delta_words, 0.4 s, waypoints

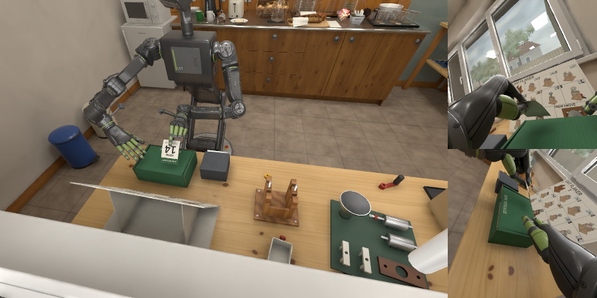R -443 664 656, 8 100 -3, 81 -9 -58, 29, tips 56 104 74, 27 143 97, 4 153 102, -18 144 98, -40 123 85. L -237 587 620, -16 49 -86, -23 82 52, 0, tips 14 -40 124, 17 -49 125, 7 -45 63, -10 -43 56, -22 -42 51. Base. Camera 756, -1 71 70, 100 2 0

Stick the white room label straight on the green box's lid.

R right 0 tipaway 0 open 1t500500500i500499501m501499501r500500500l500499500 L left 45 down 3 near 10 tipnear 1 tipleft 2 open 1t507478491i504519491m500500500r500500501l500500500 B500500500
